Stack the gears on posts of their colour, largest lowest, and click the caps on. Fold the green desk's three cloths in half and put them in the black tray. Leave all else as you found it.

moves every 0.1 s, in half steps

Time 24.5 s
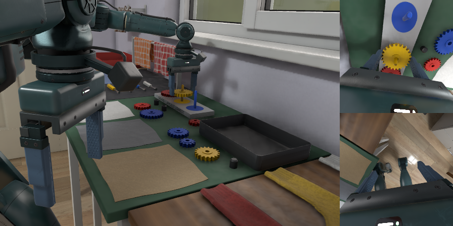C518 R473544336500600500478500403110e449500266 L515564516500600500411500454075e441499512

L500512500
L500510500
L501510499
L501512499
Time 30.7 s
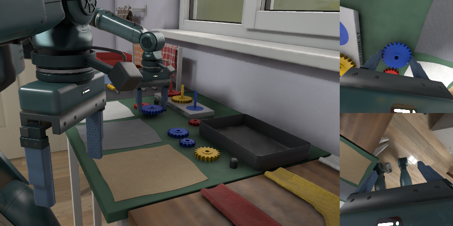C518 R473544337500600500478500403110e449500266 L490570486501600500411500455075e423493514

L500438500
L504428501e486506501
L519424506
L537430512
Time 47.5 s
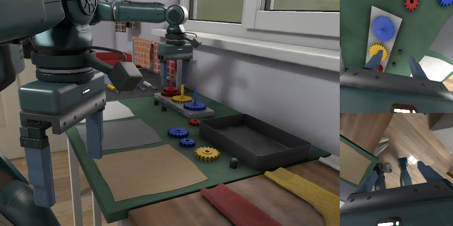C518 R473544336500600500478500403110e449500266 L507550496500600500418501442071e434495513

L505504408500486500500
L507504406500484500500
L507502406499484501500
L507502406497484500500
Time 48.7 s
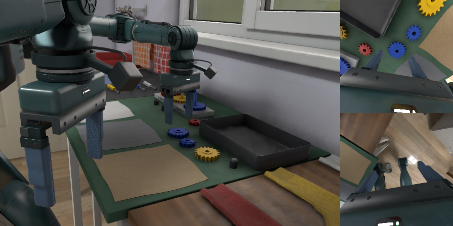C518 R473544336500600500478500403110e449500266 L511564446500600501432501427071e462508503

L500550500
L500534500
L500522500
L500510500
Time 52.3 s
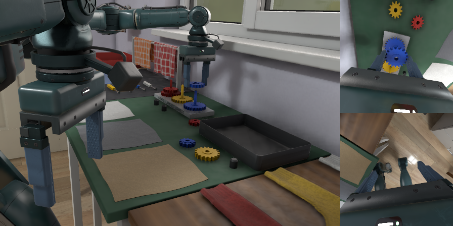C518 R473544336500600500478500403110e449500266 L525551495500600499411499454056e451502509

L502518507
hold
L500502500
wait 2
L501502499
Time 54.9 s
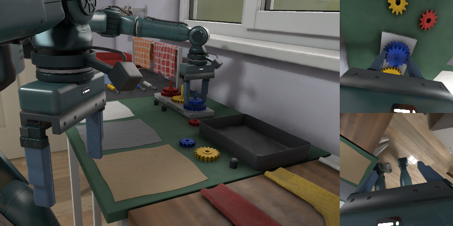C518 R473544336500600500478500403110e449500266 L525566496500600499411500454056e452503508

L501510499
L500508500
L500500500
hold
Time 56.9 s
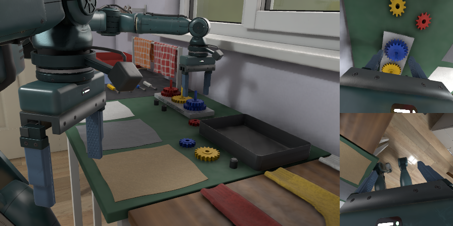C518 R473544337500600500478500403110e449500266 L525557496500600499411500454070e451502509

L501450463
L501472433
L502490418501492501500
L503500413500484500500
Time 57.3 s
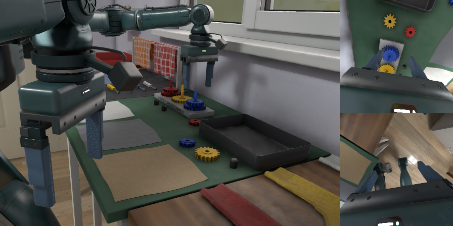C518 R473544336500600500478500403110e449500266 L525550486500600499412500453070e455503507

L503504413500474500500
L501504412500468500503
L501502412500466500500
L501502415500466500500
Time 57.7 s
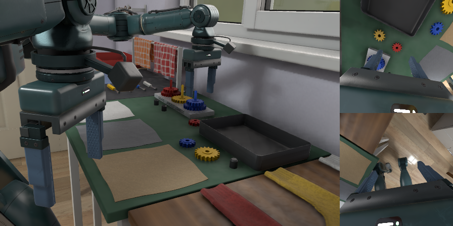C518 R473544336500600500478500403110e449500266 L526550465500600500425500434073e462507503

L501504412500466500500e542514471
L501504412500466500500e546510467
L501504412500466500500
L503502413500464500500
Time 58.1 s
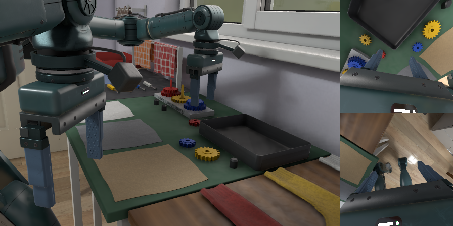C518 R473545336500600500478500403110e449500266 L526551446500600501444501417073e472510496

L503502413500464500500
L501504412499466501500
L501506415497474500500
L502514418499482499500
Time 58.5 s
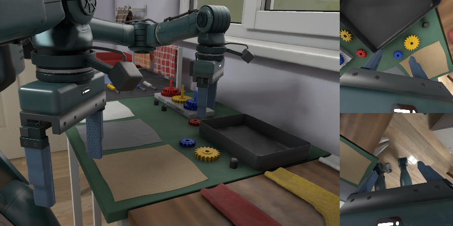C518 R473544336500600500478500403110e449500266 L527552427500600500465500406073e482513485

L502536429500490500500
L502558448
L500568470
L499568489
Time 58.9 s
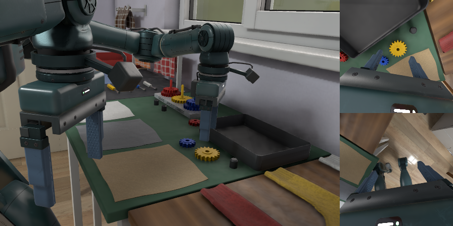C518 R473544336500600500478500403110e449500266 L527563415499600501469500405073e487519477

L500558497
L500548500e494510503
L500532500
L501518501
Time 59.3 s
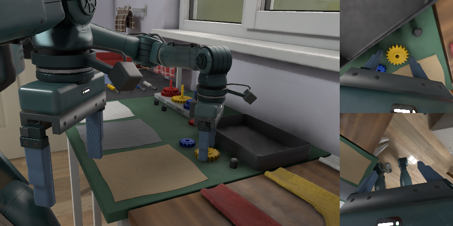C518 R473544336500600500478500403110e449500266 L527573415500600500469500405073e486522477

L500510500
L500502500
hold
hold
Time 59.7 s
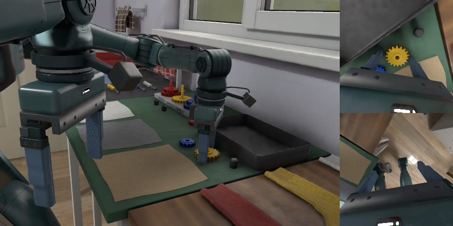C518 R473544336500600500478500403110e449500266 L527574415500600500469500405073e485522477

L500500497500500500493
L501500496500500500472
L501500496
hold
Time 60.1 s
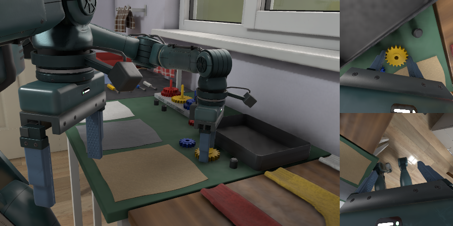C518 R473544336500600500478500403110e449500266 L527574415500600500469500405056e486522477

hold
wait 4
L500490500
L500480500
L500466500
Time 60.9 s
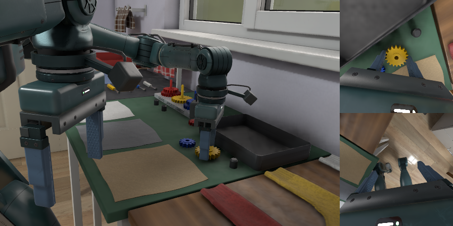C518 R473544336500600500478500403110e449500266 L527572414500600500469500405056e486522477

L500454500
L500436500
L500424506
L497422524500502500500
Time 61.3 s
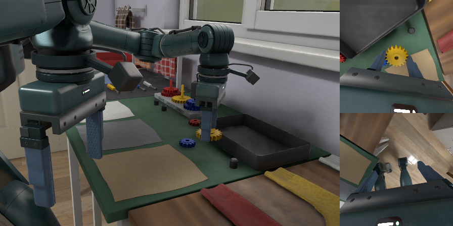C518 R473544336500600500478500403110e449500266 L527559415500600500469500405056e487517477

L495430544500506500500
L492456568500514500500
L489482587500522500500
L488498597501528501500
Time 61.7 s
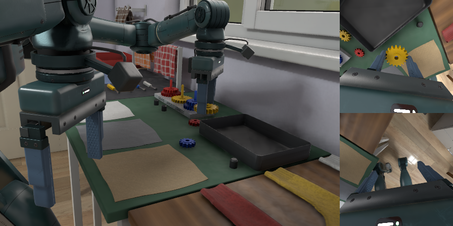C518 R473544336500600500478500403110e449500266 L526549428500600500460500408056e481512486

L488500597501530501500
L488500594500530500500
L489500595500528500500
L488502597500528500500
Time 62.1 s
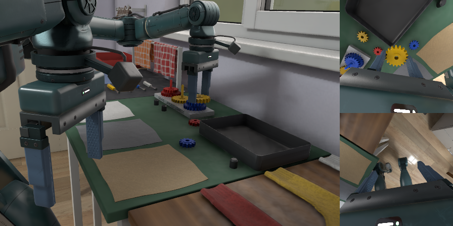C518 R473544336500600500478500403110e449500266 L523549449500600500441500420056e469509499

L488502597501528501500
L488500597501528501500
L488500597500530500500
L489500595500530500500
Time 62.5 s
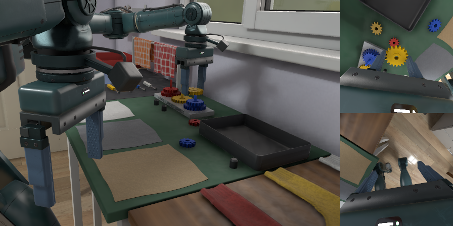C518 R473544336500600500478500403110e449500266 L520549470500600500425500434056e456504507

L488500597500528500500
L489502595501528499500
L488502597501528499500
L488500597500518500500
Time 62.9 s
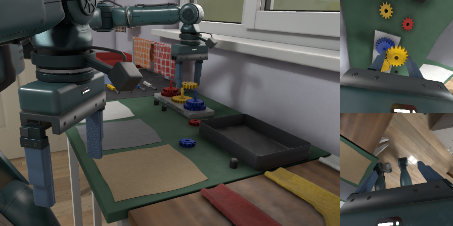C518 R473544336500600500478500403110e449500266 L518549488500600500414500449056e445499511

L489500595500508500500
L490500588
L491502578
L492508563
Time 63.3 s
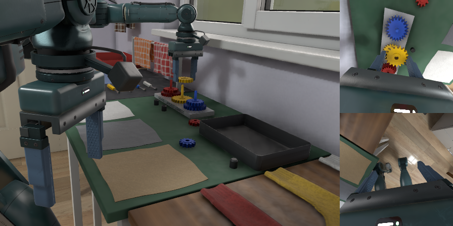C518 R473544336500600500478500403110e449500266 L516549510500600499411500454056e440496512

L494516546
L497518524
L499518507
hold
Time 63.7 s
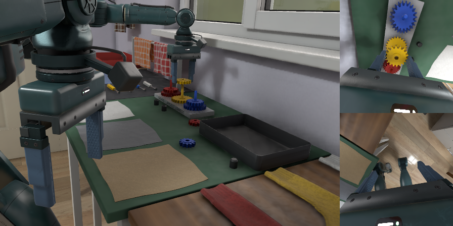C518 R473544336500600500478500403110e449500266 L515553516500600500411500454056e440496512

hold
L500500500
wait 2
L501502499
L501506499
L501510499
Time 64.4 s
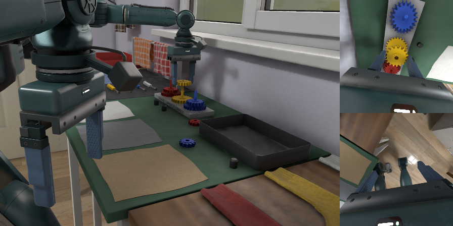C518 R473544336500600500478500403110e449500266 L515554516500600500411500454056e440496512

L500510500
L500512500
L500512500
L500512500
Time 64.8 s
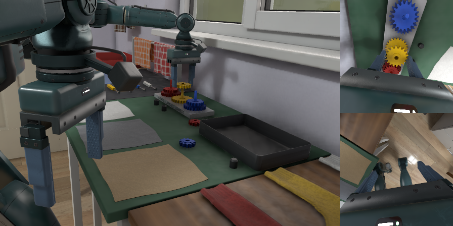C518 R473544337500600500478500403110e449500266 L515556516500600500411500454056e440496512

L500512500
L500512500
L500510500
L500510500
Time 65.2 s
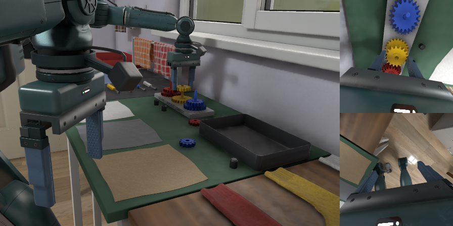C518 R473544336500600500478500403110e449500266 L515559516501600500411500454056e440496512

L500512500
L500512500
L500512500
L500510500
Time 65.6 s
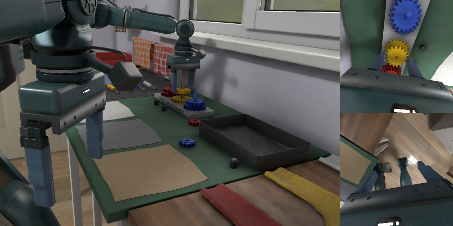C518 R473544336500600500478500403110e449500266 L515561516500600500411500454056e440496512

L500510500
L501512499
L501512499
L500512500
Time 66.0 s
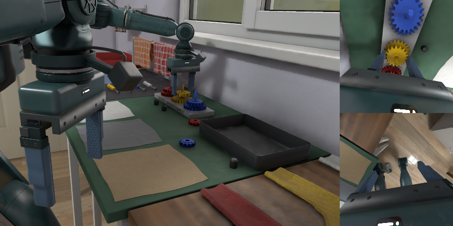C518 R473544337500600500478500403110e449500266 L515564516500600500411501454056e441497512

L499512499
L500512500
L501510499
L501508499
